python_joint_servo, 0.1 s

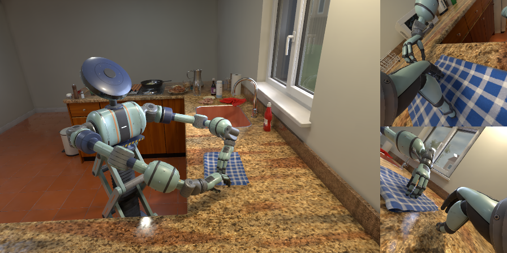R joints 92 -3 -132 40 42 40 69, 693 152 45, 16 59 -79, 19 77 61, 36, tips 15 22 124, 21 73 125, 4 72 125, -12 73 121. L joints 61 54 -53 79 102 -78 -58, 580 315 17, 1 -1 -100, -26 96 -1, 89, tips 14 6 125, 21 -98 125, 4 -99 126, -12 -99 122. Torso joints 387. Camera 1242 -621 771, -64 66 -39, 73 68 -3
right.servo_j([1.601, -0.046, -2.311, 0.695, 0.726, 0.698, 1.202])
right.gripper.move(0.036)
right.move_thumb(0.015, 0.022, 0.124)
right.move_index(0.021, 0.073, 0.125)
right.move_middle(0.004, 0.072, 0.125)
right.move_ring(-0.012, 0.073, 0.121)
left.servo_j([1.069, 0.938, -0.918, 1.381, 1.778, -1.355, -1.005])
left.gripper.move(0.089)
left.move_thumb(0.014, 0.006, 0.125)
left.move_index(0.021, -0.098, 0.125)
left.move_middle(0.004, -0.099, 0.126)
left.move_ring(-0.012, -0.099, 0.122)
torso.move(0.387)

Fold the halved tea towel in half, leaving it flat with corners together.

right.servo_j([1.600, -0.049, -2.313, 0.690, 0.725, 0.700, 1.205])
right.move_thumb(0.015, 0.021, 0.124)
left.servo_j([1.025, 0.991, -0.911, 1.480, 1.722, -1.234, -0.811])
left.gripper.move(0.075)
left.move_thumb(0.015, -0.005, 0.127)
left.move_index(0.021, -0.092, 0.126)
left.move_middle(0.004, -0.095, 0.126)
left.move_ring(-0.012, -0.093, 0.122)
